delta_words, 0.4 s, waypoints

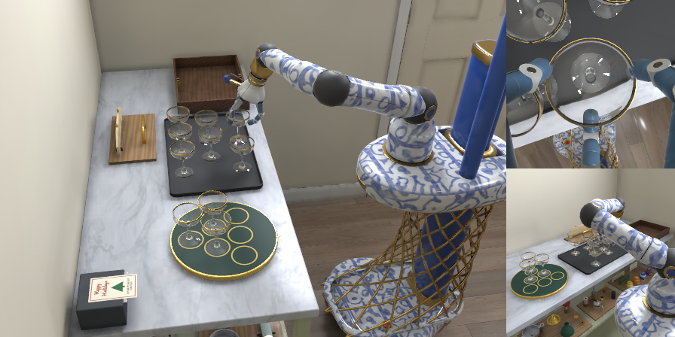R -30 996 1607, -33 94 7, 64 17 75, 72, tips 0 -49 146, 42 26 147, -30 18 146. Camera 1135, 1 60 80, 100 -1 0

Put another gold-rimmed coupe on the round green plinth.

R right 9 up 87 near 26 ccw 2 close 15t500510499i487491498m511495497
